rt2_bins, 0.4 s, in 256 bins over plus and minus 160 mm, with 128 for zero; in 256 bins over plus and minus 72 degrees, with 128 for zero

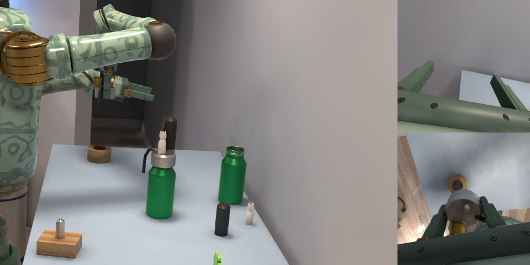R 373 8 1074, 1 0 -100, -29 -96 0, 58. L 586 125 1038, 89 -41 -19, -42 -91 0, 106. Base. Camera -436 -1685 1457, 54 80 -25, 84 -54 9

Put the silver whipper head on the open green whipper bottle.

0 128 128 128 129 128 128 145 128 128 128 128 128 128 9 114 69 114
